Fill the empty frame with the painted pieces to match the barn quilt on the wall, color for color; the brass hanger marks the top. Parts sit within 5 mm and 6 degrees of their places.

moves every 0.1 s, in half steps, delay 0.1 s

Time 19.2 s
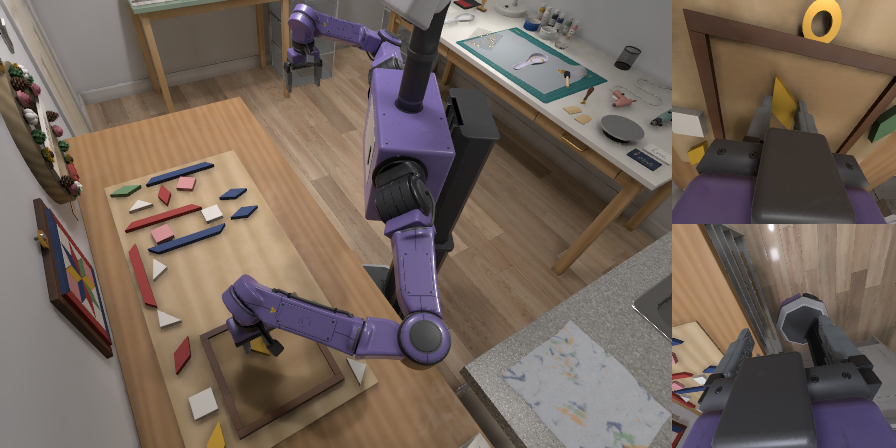C550 R485687556500600500589500545094e555664591 L469725345500600500586500551044e551668325

hold
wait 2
L500480500
L496462499500500500507
L476448496500504500500
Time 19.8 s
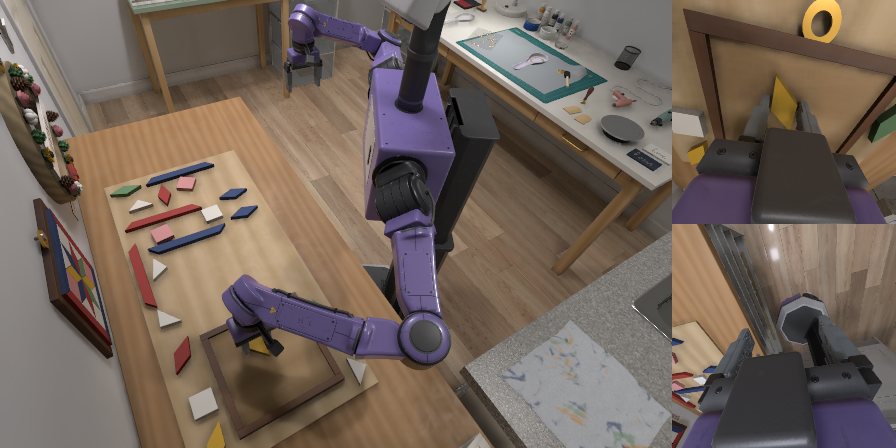C550 R485687556500600500589500545094e555664591 L469725345500600500586500551041e551668325

L451446492500510500500
L419456485500514500500
L395468481500514500500
L380484479500514500500
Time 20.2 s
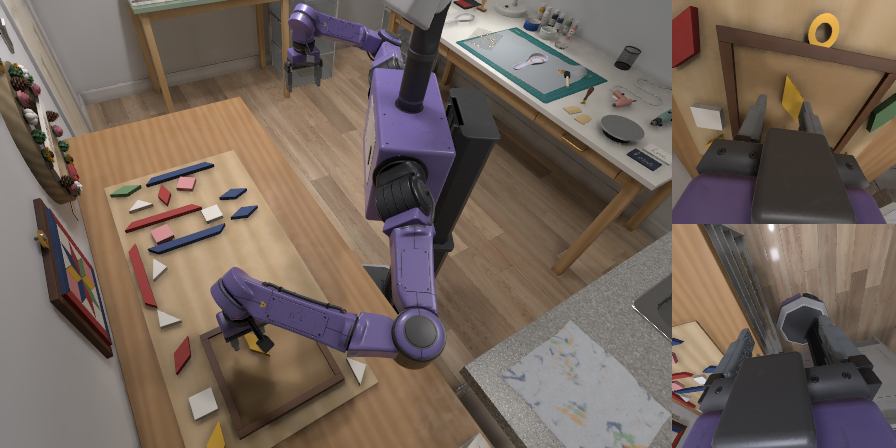C550 R486687556500600500589500545094e555664591 L464717344500600500588500548048e545661324

L374494477500514500500
L369504477499516502500e366406548
L371512478499516502500
L387522483501514503500
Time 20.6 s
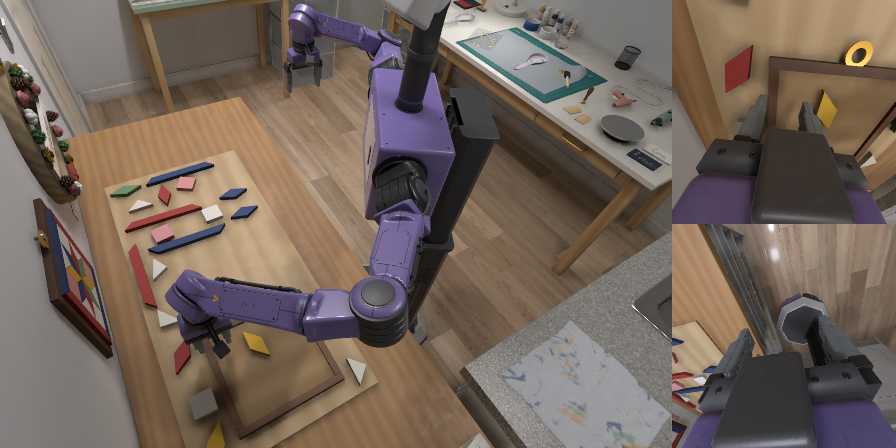C550 R485687556500600500589500545094e555664591 L445715340501600500591499541048e525641327

L409528489501514503500
L442524493
L469516496
hold
